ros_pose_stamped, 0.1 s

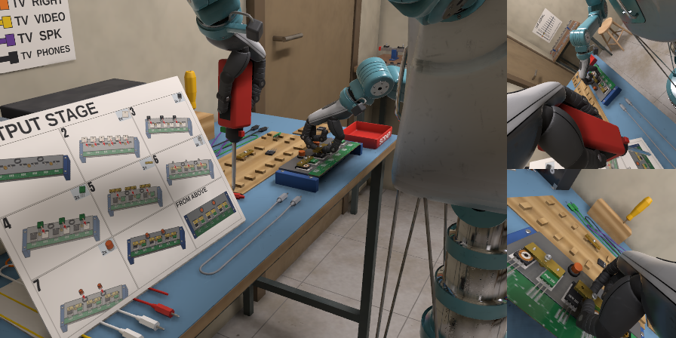R 408 -67 37, 5 1 -100, 99 16 5, 2, tips 18 34 106, 18 58 108, 6 44 68. L 327 303 248, 17 3 -99, -18 98 0, 34, tips 5 -15 123, 25 -61 125, 5 -67 126. Base. Camera -214 893 453, 61 -70 -37, -76 -65 -1
right_pose: {position: {x: 0.4078, y: -0.0674, z: 0.0372}, orientation: {x: 0.648, y: 0.761, z: 0.020, w: 0.017}}
right_gripper: {position: 0.0021}
right_thumb: {thumb_x: 0.0180, thumb_y: 0.0338, thumb_z: 0.1058}
right_index: {index_x: 0.0183, index_y: 0.0578, index_z: 0.1080}
right_middle: {middle_x: 0.0065, middle_y: 0.0440, middle_z: 0.0682}
left_pose: {position: {x: 0.3268, y: 0.3032, z: 0.2475}, orientation: {x: -0.088, y: 0.992, z: 0.007, w: 0.086}}
left_gripper: {position: 0.0342}
left_thumb: {thumb_x: 0.0048, thumb_y: -0.0150, thumb_z: 0.1230}
left_index: {index_x: 0.0254, index_y: -0.0614, index_z: 0.1249}
left_middle: {middle_x: 0.0053, middle_y: -0.0671, middle_z: 0.1258}
base: {forward: 0.0000, left: 0.0000, turn_left: 0.000}

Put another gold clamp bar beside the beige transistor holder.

right_pose: {position: {x: 0.4077, y: -0.0675, z: 0.0465}, orientation: {x: 0.648, y: 0.761, z: 0.021, w: 0.017}}
right_gripper: {position: 0.0000}
right_thumb: {thumb_x: 0.0184, thumb_y: 0.0379, thumb_z: 0.1036}
right_index: {index_x: 0.0192, index_y: 0.0525, index_z: 0.1051}
right_middle: {middle_x: 0.0065, middle_y: 0.0440, middle_z: 0.0661}
left_pose: {position: {x: 0.3265, y: 0.3031, z: 0.2485}, orientation: {x: -0.088, y: 0.992, z: 0.008, w: 0.086}}
left_gripper: {position: 0.0196}
left_thumb: {thumb_x: 0.0148, thumb_y: -0.0560, thumb_z: 0.1108}
left_index: {index_x: 0.0195, index_y: -0.0371, index_z: 0.1134}
left_middle: {middle_x: 0.0051, middle_y: -0.0494, middle_z: 0.1186}
base: {forward: -0.0001, left: 0.0000, turn_left: 0.000}
